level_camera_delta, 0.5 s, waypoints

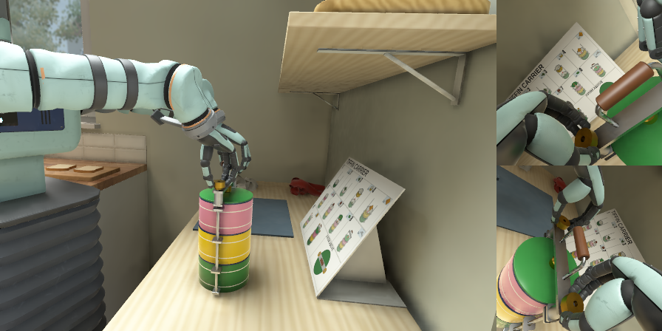R -55 140 545, 0 100 0, 74 0 67, 21, tips 13 23 104, 20 57 105, 5 57 105. L -33 140 687, 0 100 0, -100 0 -2, 21, tips 13 -22 104, 20 -55 105, 5 -56 105. Base. Camera 1259, 1 19 98, 100 -4 0

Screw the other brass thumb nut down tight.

R499500500499619500482t502522491i498487496m499486494 L501501501501620500482t501481494i499512497m500511496 B500500500
